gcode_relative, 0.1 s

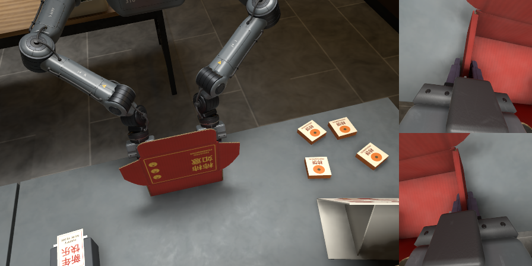R 612 -144 881, 52 -2 -85, -1 -100 1, 13. L 614 99 879, 52 -2 -86, -2 -100 0, 26. Base. Camera 1281 -35 1861, -62 8 -78, 22 97 -8

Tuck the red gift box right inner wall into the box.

T1 G91 G1 X0.5 Y0.1 Z-4.7 A0.0 B0.0 C0.0 S6.1
